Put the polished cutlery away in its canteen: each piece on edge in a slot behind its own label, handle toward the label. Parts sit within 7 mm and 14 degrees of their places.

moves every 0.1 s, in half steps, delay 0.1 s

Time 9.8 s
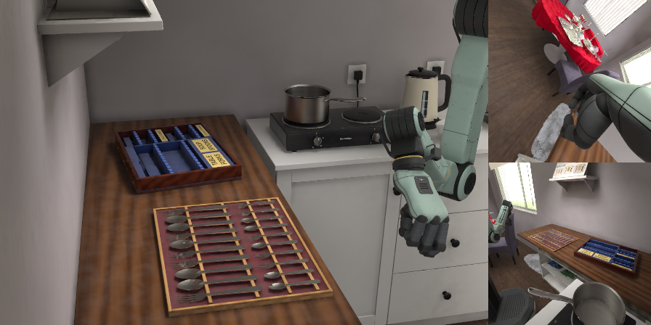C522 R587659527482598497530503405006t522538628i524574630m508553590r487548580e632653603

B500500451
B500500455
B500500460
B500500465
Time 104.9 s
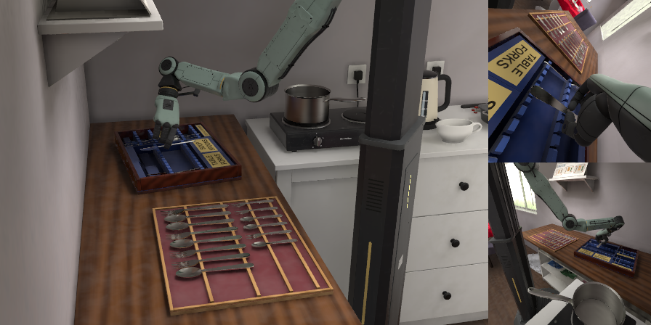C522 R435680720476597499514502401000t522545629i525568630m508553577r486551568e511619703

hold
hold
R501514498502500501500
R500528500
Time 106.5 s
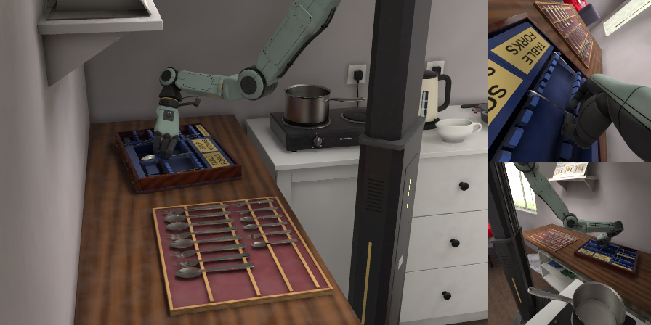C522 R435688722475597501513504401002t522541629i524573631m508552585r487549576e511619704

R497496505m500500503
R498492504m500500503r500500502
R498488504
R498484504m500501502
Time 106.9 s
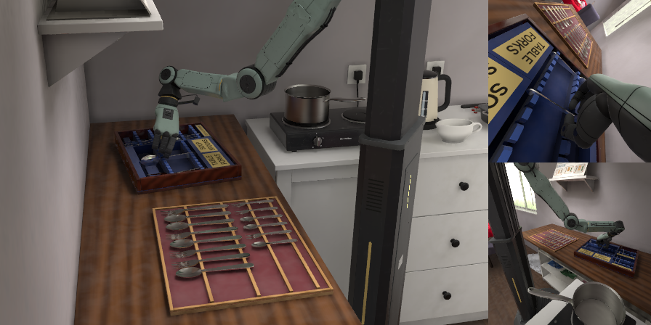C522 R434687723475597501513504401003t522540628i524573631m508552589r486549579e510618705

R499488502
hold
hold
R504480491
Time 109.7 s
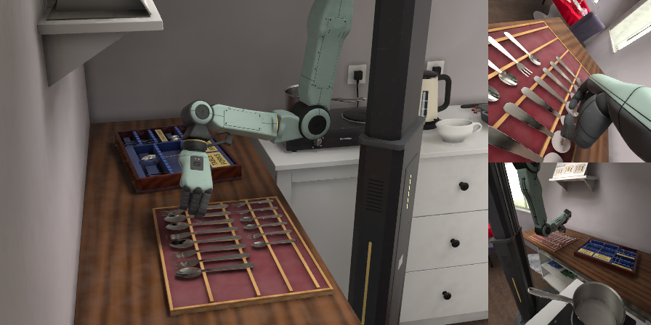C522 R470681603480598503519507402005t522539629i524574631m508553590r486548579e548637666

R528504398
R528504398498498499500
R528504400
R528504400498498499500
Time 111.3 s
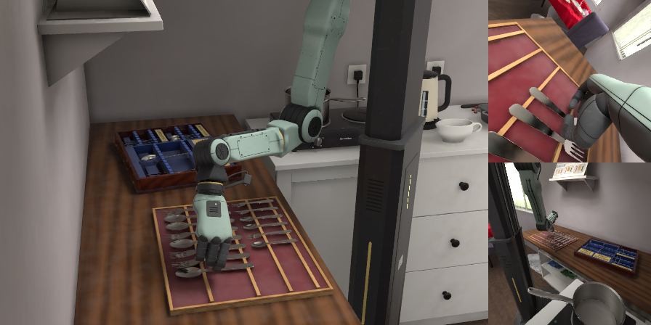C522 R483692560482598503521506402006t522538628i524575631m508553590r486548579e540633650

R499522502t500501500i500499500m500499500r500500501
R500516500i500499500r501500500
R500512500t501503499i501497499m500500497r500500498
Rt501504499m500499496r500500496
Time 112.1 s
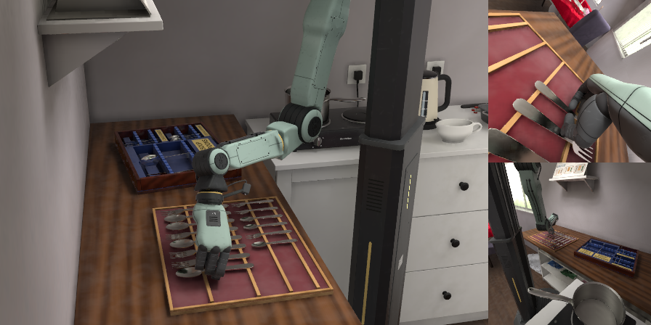C522 R482696560481598502521506402001t522541628i524571630m508552588r487548579e540633650

Rt500504501i500496501
Rt500504500i500495500
Rt500501499i500499499
Rt501503498i501497497m500500497r500500497
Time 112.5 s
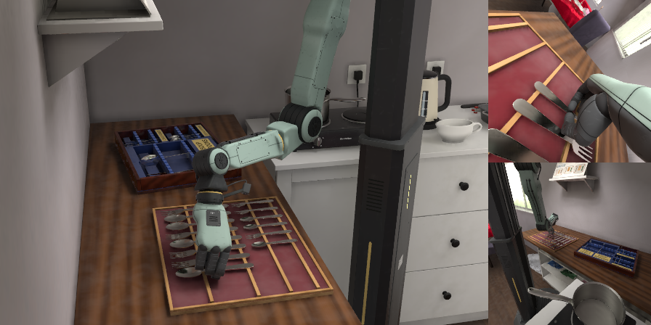C522 R482696560481598502521506402000t522543629i524569632m508553590r487548580e540633650

Rm500499496r500500496
Rt501504498i501495498
Rt500504498i500496499m500500496r500500496
Rm500500496
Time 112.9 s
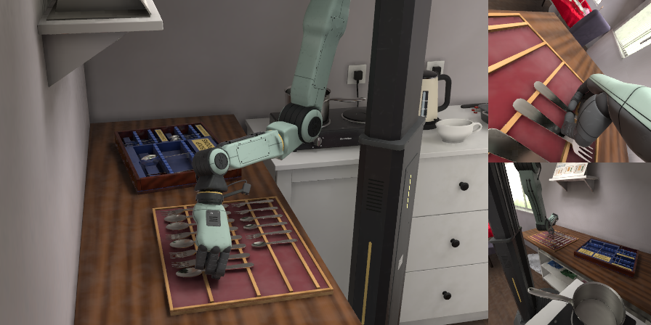C522 R482696560481598502521506402000t523543628i525568630m508552585r487549575e540633650

Rm500500496r500500497
Rm500500496r500501497
hold
Ri501496498m500500496r500501497
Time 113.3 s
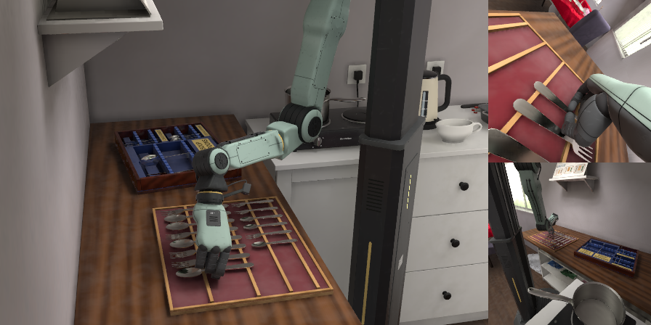C522 R482696560481598502521506402000t522544628i524569631m508552580r487549571e540633650

R500498500
R500494500m500501497r500501497
R500494500
R500492500
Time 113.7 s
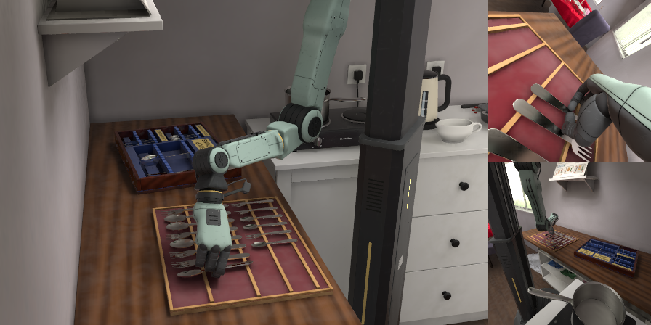C522 R482696560482598502521506402000t522544628i525567630m508553577r487550568e540633650

R500488500
R499474502
R498458508
R492442527
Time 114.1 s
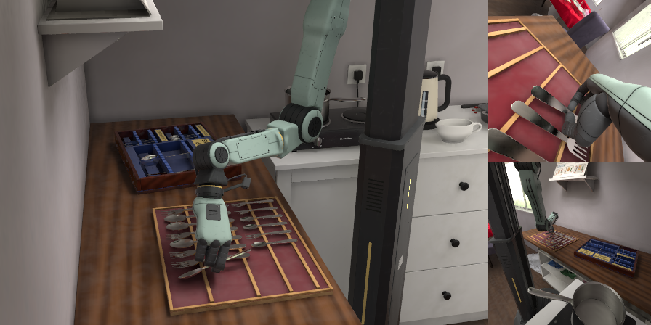C522 R482690560481598502521506402000t522544628i525567630m508553576r487551568e540633650

R485436550
R477452576500502500500
R473472594
R470488601t501505498m500501500r500501500
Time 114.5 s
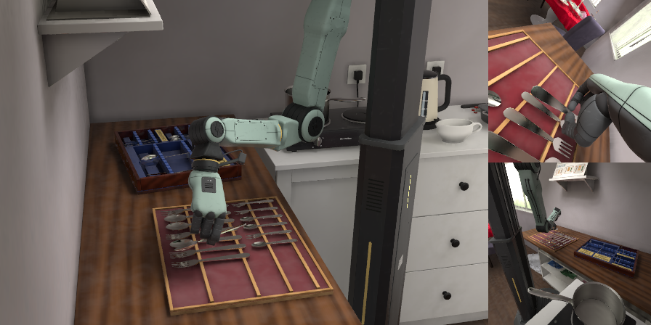C522 R478679576481598502520506402000t522544628i525567630m508553576r487551568e543635657

R470496601500502500500
R470498601
R469498603502502501500
R469498603
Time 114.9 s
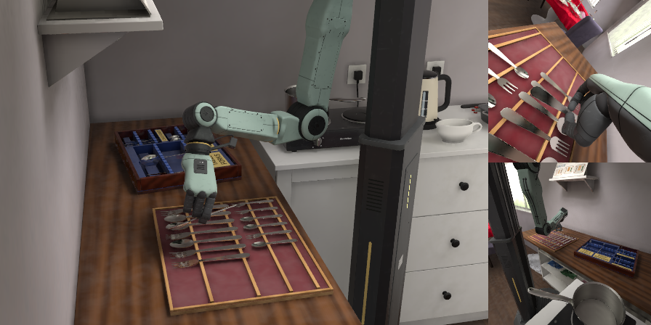C522 R471678598481598501519505402000t522544629i525567630m508554576r487551568e546636664

R469500603501500503500
R469500603
R469500603502502501500
R469498603
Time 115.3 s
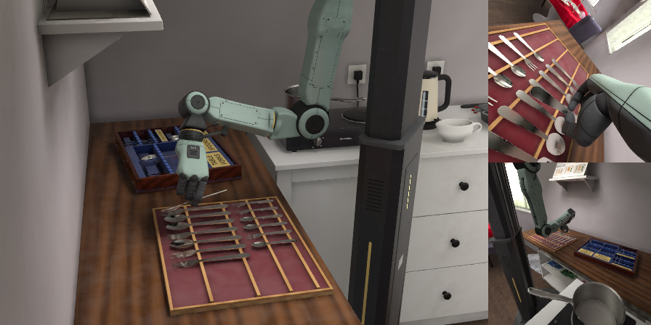C522 R465678618479598500519504402000t522544629i525567630m508554576r487551568e548637668

R469498603502502501500
R469500603
R469500603502502501500
R469500603
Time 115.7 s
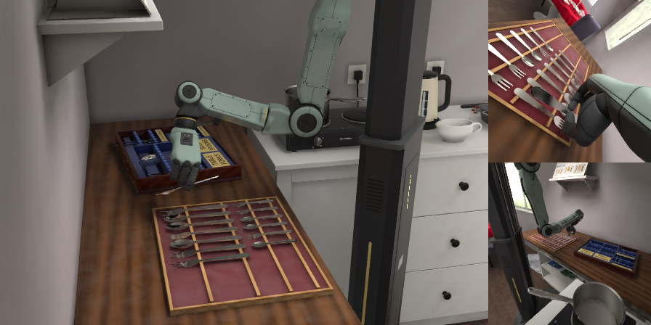C522 R458677643479598500518504402000t522544629i525567630m508554576r487551568e544636672

R469500603502502501500
R469498603
R469498603502502501500
R469500603
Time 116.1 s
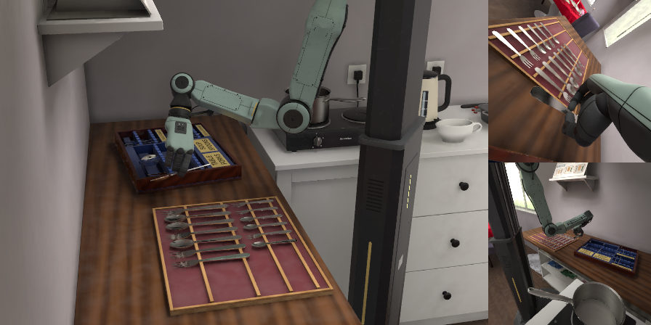C522 R451677666478598500516503401000t522544629i525567630m508554576r487551568e536634677

R469500603
R469498603502502501500i500498500
R468498604
R469500603
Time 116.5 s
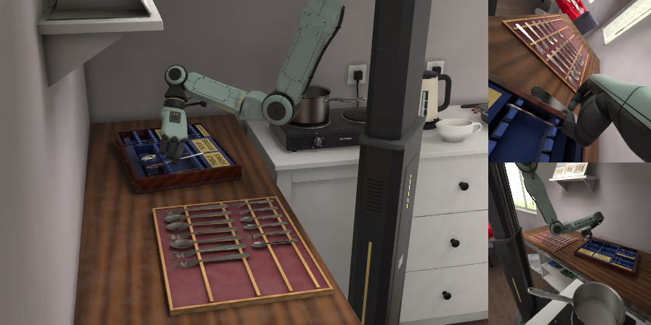C522 R444677688477597500516503401000t522544629i525567630m508554576r487551568e526631685

R469500603501502503500
R469498603
R470498601
R471500599502502501500
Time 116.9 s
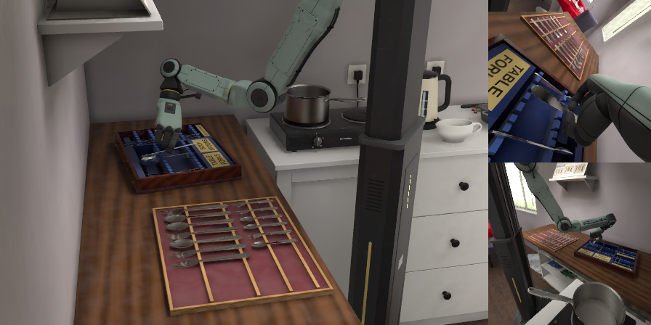C522 R437677711476597499515503401000t522544629i525567630m508554576r487551568e515623698

R473504594
R482514567
R489522537
R496516514
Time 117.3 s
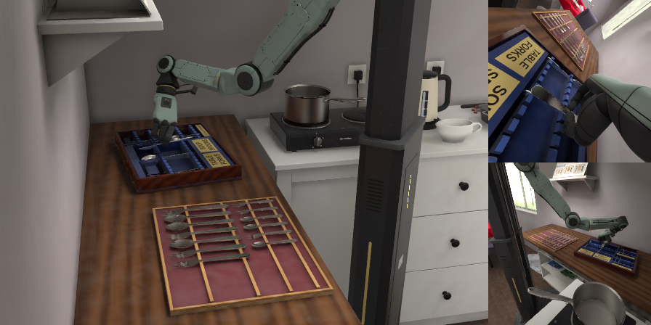C522 R433680726476597499514503401000t522544629i525567630m508554576r487551568e508615708

hold
R500498500
hold
R500502500
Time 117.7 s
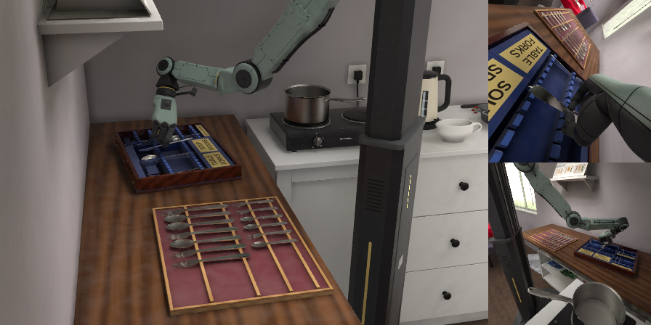C522 R433681727476597500514504401000t522544629i525567630m508554576r487551568e508615708

R502514501499500502500
R502526501499502502500
R499528502
R500526500t501504498i500498500
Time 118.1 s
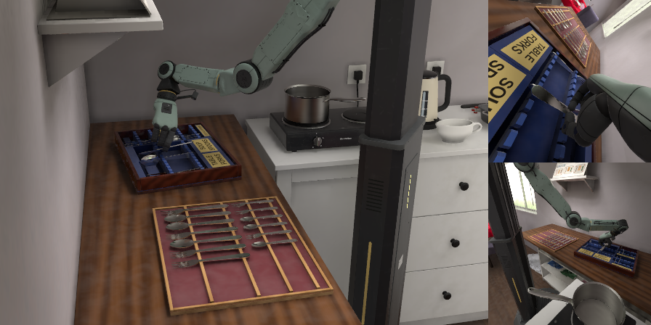C522 R433686727475597500513503401000t522544629i525567630m508554576r487551568e508615708

R500518500t500501499i500499500
R500512500t500499500i500501500
hold
Rt500499500i500501500
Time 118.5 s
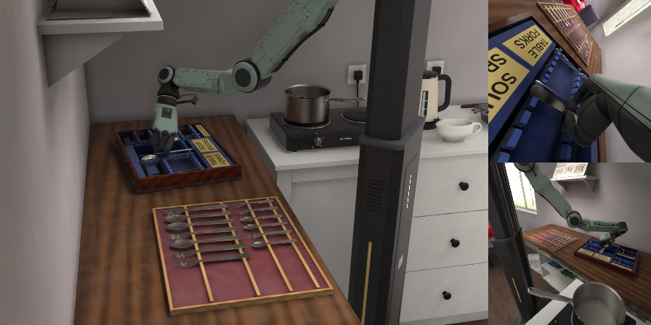C522 R433688727475597500513504401000t522544629i525568631m508554576r487551568e507614709

R499502502t500498500i500501500
Rt500496500i499504500
R500500504t500497500
R498500504i499504500
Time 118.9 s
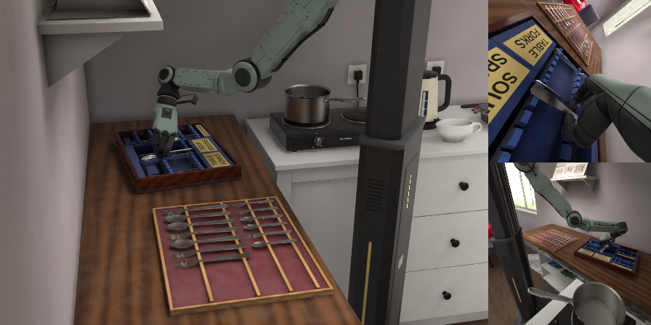C522 R433688728475597500513504401003t522540629i524571630m508554576r487551568e507614709

R498500504
R497498505i500501500
R497494505
R497492505i500499500
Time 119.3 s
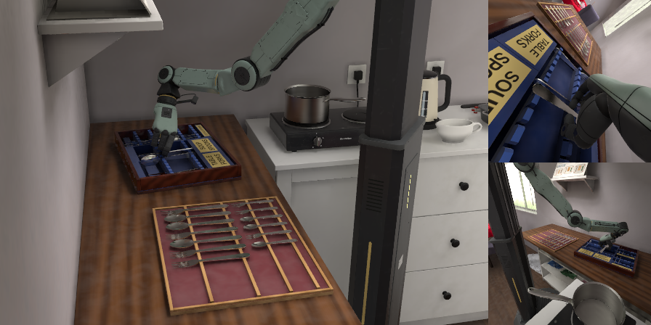C522 R432688728475597500513504401005t522540629i524574631m508554576r487551568e506613710

R497488505
R498484504
R499488502i500499500
Rm500500501r500500501
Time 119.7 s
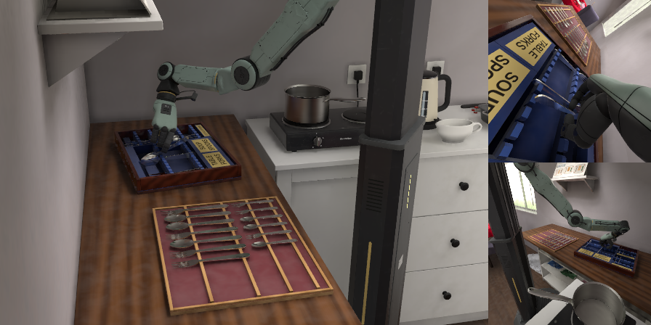C522 R432685729475597500513504401004t522540629i524573631m508554576r487551568e506613710

Rm500499503r500499502
Rm500499506r500498506
Rm500498509r500499506
Rm500499508r500499507
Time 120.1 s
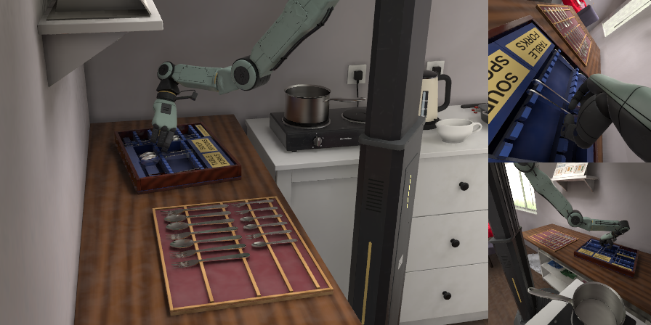C522 R432685729475597500513504401003t522540629i524572631m508553582r487550573e506613710

Rm500500506r500499506
hold
Rm500500502
hold
Rr500500501
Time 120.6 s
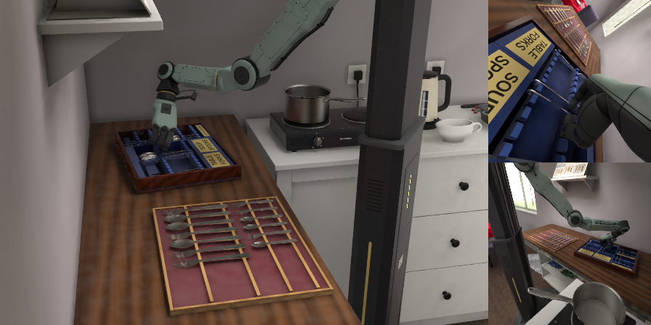C522 R432685729475597500513504401003t522540629i524572631m508552589r487549579e506613710

R501496498
R502478492m500501501
R506466478
R517474446500498500500
R526490417i500501500
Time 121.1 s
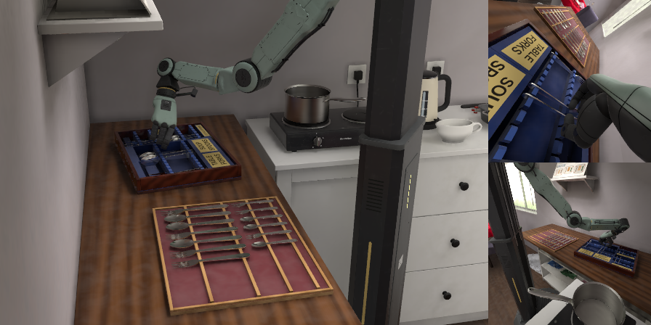C522 R433680726475597500513504401003t522540629i524572631m508553590r487549580e510618705

R530498404501498498500
R530500399
R529502401499498497500
R530502404
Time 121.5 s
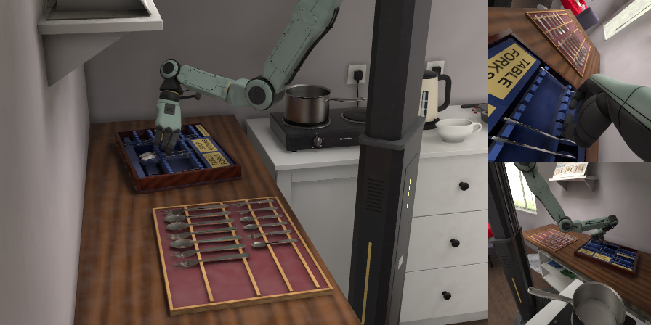C522 R439679704476597501515505401004t522540629i524573631m508553590r487549580e521627692

R530502404
R530502404498498499500
R528502403
R528502403499498497500
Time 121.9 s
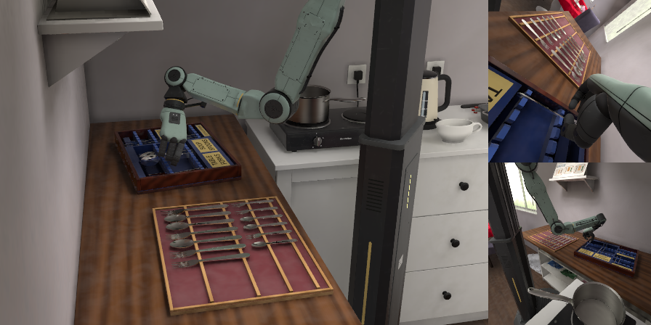C522 R446680683477597501516505401004t522540629i524573631m508553590r487549580e531633681

R528502403
R528502405498498499500t500499500
R529502405
R530502404498498499500
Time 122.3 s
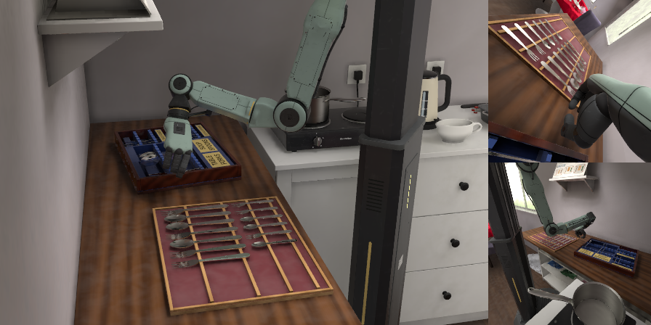C522 R453680661478598501517505402004t522540629i524573631m508553590r487549580e540635674

R530504404
R528504403500498500500i500501500
R528504403500498500500
R528502403498498499500
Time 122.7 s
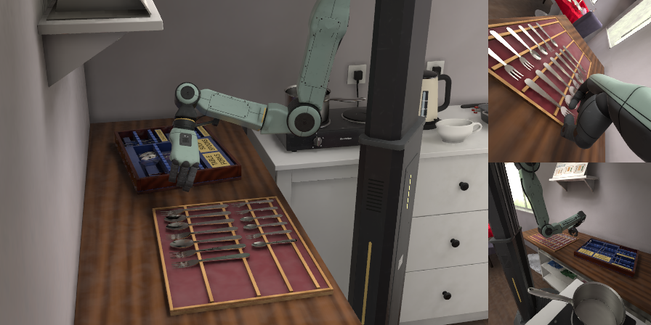C522 R459681639479598502518506402005t522539628i524574631m508553590r487549580e546637670

R528502405498498499500
R528504403498498499500
R528504403498498499500
R528504405498498499500
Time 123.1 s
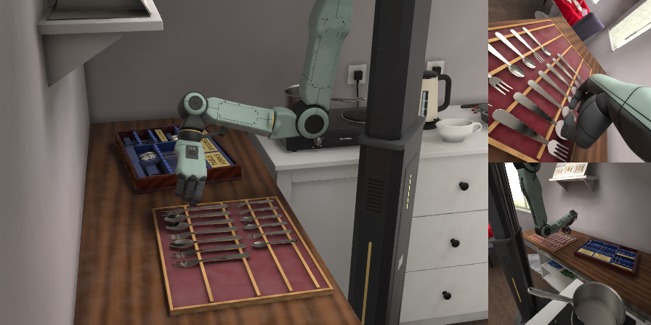C522 R466681617480598502519506402005t522539629i524574631m508553590r487549580e548637668

R528504403498498499500
R528504403498498499500
R528504403
R527504402498498499500
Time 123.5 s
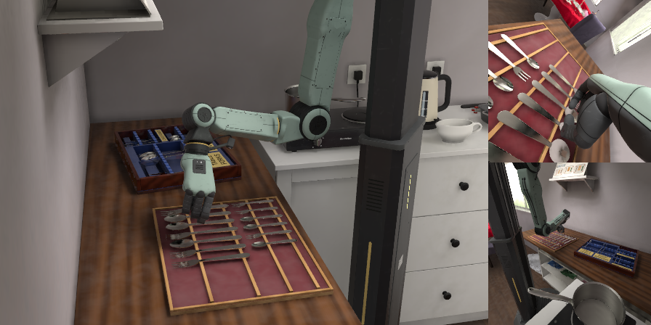C522 R473682596480598502521506402005t522539629i524574631m508553590r487549580e547636664

R527506402499498497500
R526508408t501499500i500501500
R521516428
R512522451498498499500t500499500
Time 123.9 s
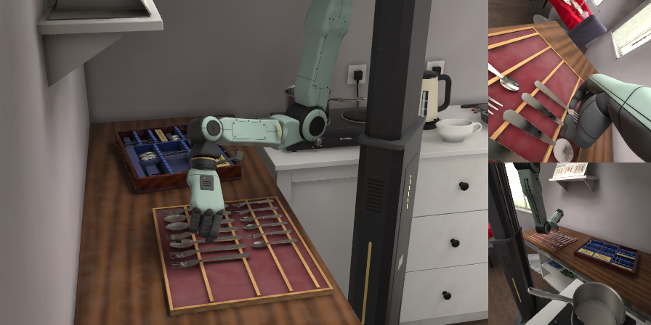C522 R478683577482598503521507403005t522539628i524574631m508553590r487549580e544635658

R505524476
R501520494
R500512500
hold
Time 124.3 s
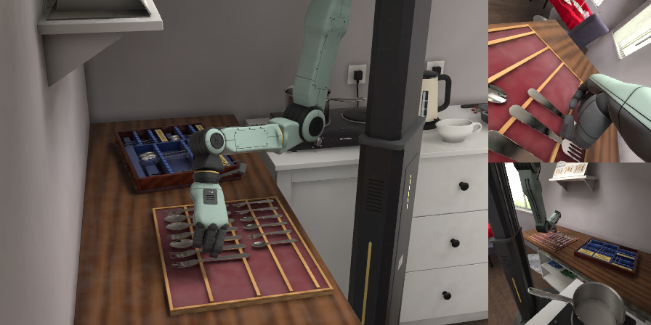C522 R480689571482598502522506403007t522538628i524575631m508553590r487549580e543635655

hold
R499516502
R499530502499500502500t500501500i500498500
R501530503t500502499i500498499m500500499r500500499
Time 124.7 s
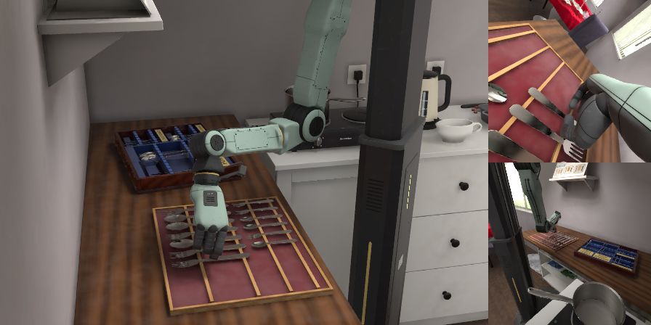C522 R480691571482598502522506403007t522538628i524575631m508553590r487549580e543635656

R500522500t500501500i500499500m499500500r500499500
R501516503i500499500
R499510502t500502499i500497499m500500498r500500498
R500506500t500503499i500496499m500500496r500500496
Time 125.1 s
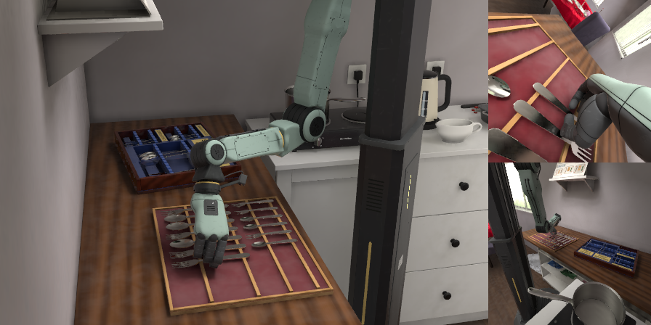C522 R480696571481598502522506403005t522539628i524573631m508553590r487548580e543635656

R500502500t500499500i499500500m500500501r500500501
Rt500500501i500501501m500500502r500500502
Ri500499501
Rt500504501i501495501
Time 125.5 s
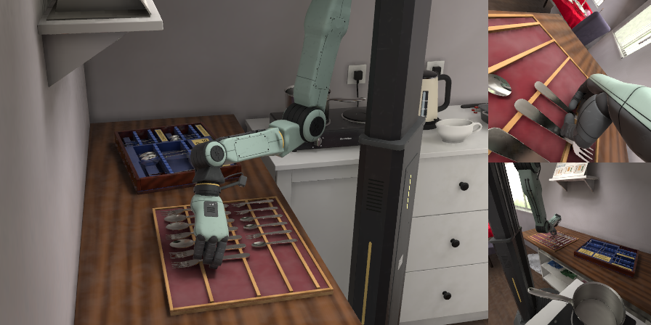C522 R480696571481598502522506403003t522540628i524572631m508553589r487548579e543635656

Rt500505500i501495500
Rt500505500i501494500
Rt500501499i500498498
Rt500502498i500496497m500500497r500500497
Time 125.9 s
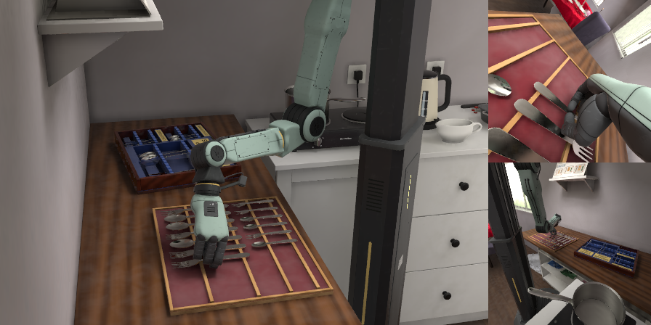C522 R480696571481598502522506403000t522543629i525569632m508553589r487548580e543635656

Rt501503498m500500496r500500496
Rt501505498i501496498
Rm500500496r500500496
Rm500500496
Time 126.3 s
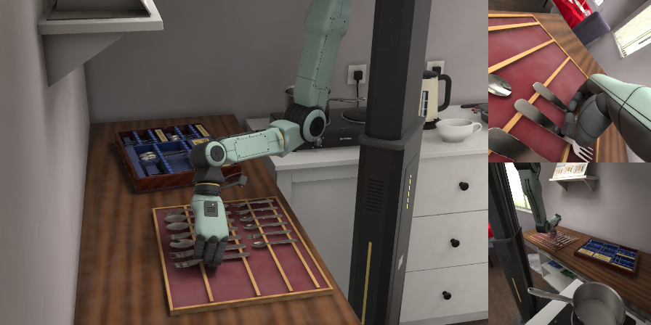C522 R480696571481598502522506403000t522543628i525568630m508553586r487548576e543635656

Rm500500496r500500497
Rm500500496r500501497
hold
R500498500m500500497r500501497
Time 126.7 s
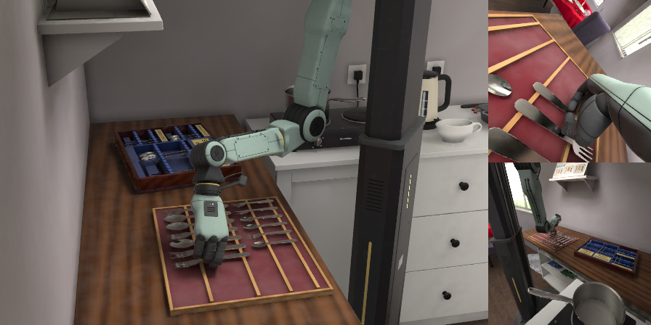C522 R480696571481598502522506403000t522543628i525568630m508553580r487549572e543635656

R500494500m500500497r500501497
R500492500
R500492500
R500488500m500501499r500502499
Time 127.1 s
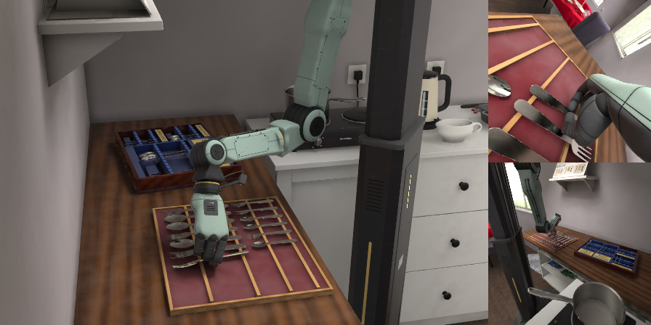C522 R480695571481598502522506403000t522544629i525567630m508553577r487550568e543635656

R499474502
R499458506
R493444528
R486436553
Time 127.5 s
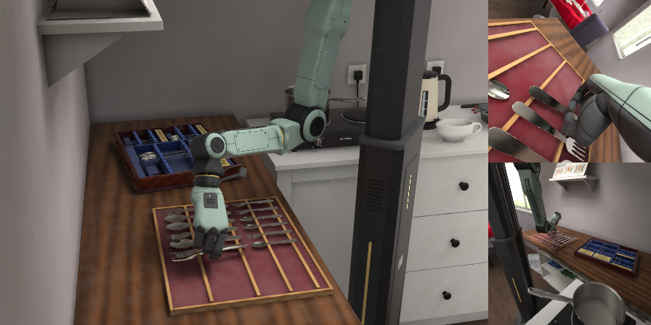C522 R480688572481598501522506403000t522544629i525566630m508554576r487552568e544635657

R477450577
R471472593501502498500
R470488601
R469494603500502500500
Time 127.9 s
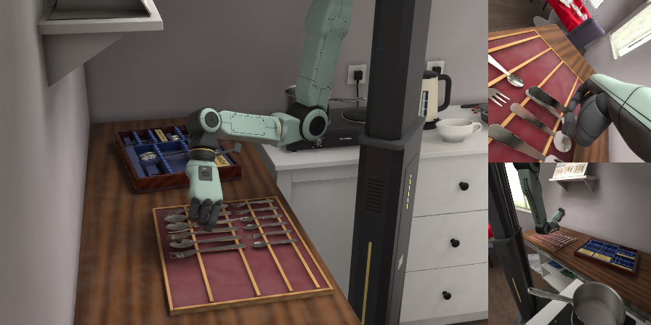C522 R475679590481598501522505402000t522544629i525566630m508554576r487552568e546636663

R471498603
R471498603
R468498604501502498500
R468498604t501505497i500498500
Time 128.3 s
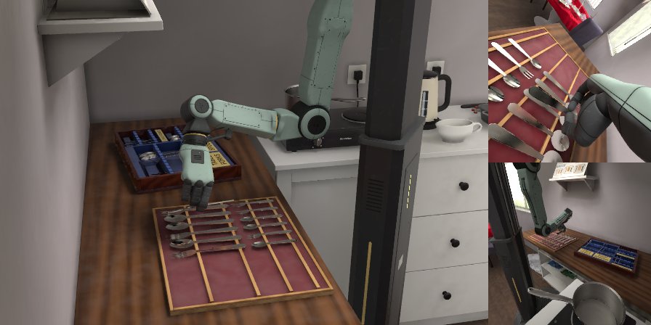C522 R469678610481598500521504402000t522544629i525566630m508554576r487552568e548637667

R469500603
R471500603502502501500
R471498603
R468498604
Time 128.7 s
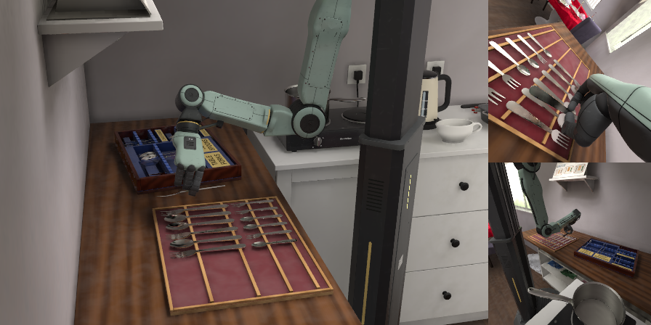C522 R462677636482598499520503402000t522544629i525567630m508554576r487552568e545636671

R468498604503502499500
R468500604
R468500604
R469500603
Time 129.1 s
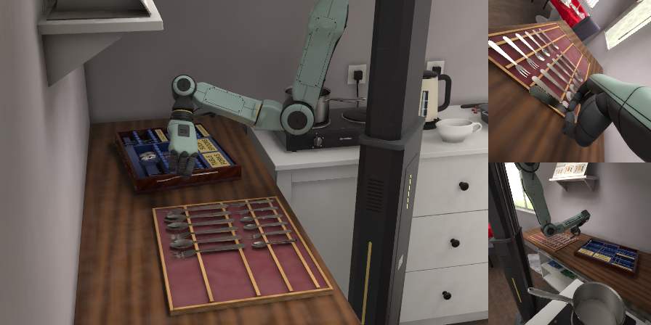C522 R455677659482598499519503402000t522544629i525567630m508554576r487552568e537635676

R471500603500502500500
R470500605500504500500
R466500604502506501500
R467502593504506502500
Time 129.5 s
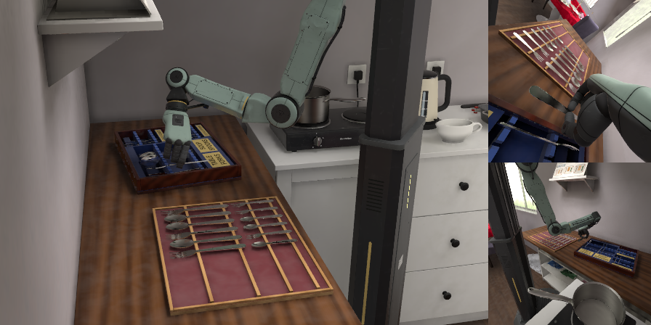C522 R448677681481598499517502401000t522544629i525567630m508554576r487552568e528631684

R479514568502502501500
R493524539501496498500
R499518515
hold
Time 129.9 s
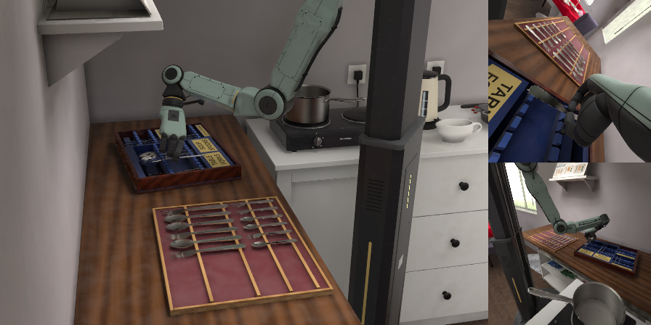C522 R445681694482598499517502401000t522544629i525567630m508554576r487552568e523629689

hold
hold
R502514501503500499500
R502528501
